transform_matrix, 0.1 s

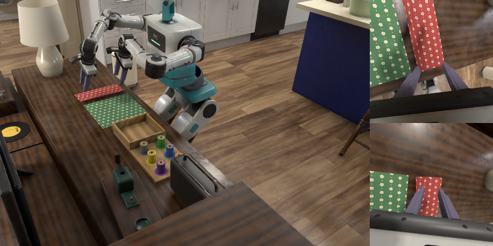R 556 -30 831, 12 -36 -93, 3 -93 36, 40. L 362 -32 828, 11 -36 -93, -1 -93 36, 66. Base. Camera 955 1579 1659, -45 -70 -55, -85 52 3
right matrix: 0.992 0.033 0.121 0.556 0.075 -0.931 -0.356 -0.030 0.101 0.362 -0.927 0.831; gripper: 0.040
left matrix: 0.994 -0.011 0.106 0.362 0.028 -0.932 -0.360 -0.032 0.103 0.361 -0.927 0.828; gripper: 0.066
base: 0.000 0.000 0.000

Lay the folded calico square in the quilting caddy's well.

right matrix: 0.995 0.032 0.099 0.551 0.061 -0.949 -0.309 -0.069 0.085 0.313 -0.946 0.845
left matrix: 0.969 -0.241 0.056 0.368 -0.211 -0.923 -0.320 -0.034 0.129 0.299 -0.946 0.842
